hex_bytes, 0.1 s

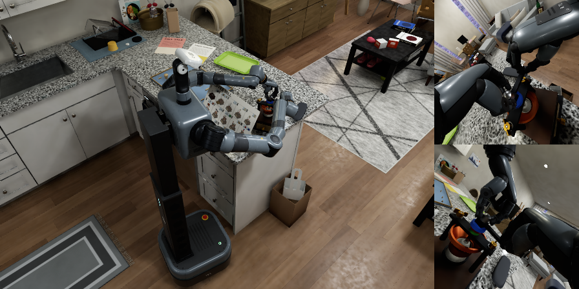R 364 1281 1610, 4 82 57, 4 -57 82, 0, tips 17 37 123, 24 48 123, 6 57 125, -14 43 56. L 296 1273 1652, 0 100 0, -90 0 -43, 24, tips 21 -26 123, 25 -67 125, 6 -65 124, -13 -41 58. Base. Camera 1494, -2 71 70, 100 2 0

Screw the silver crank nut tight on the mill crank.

800800800800800800FFF8008008008008008008008008008008008007F98067FA802808601BF87E680280E8008008008007F38008017FD82D800800800
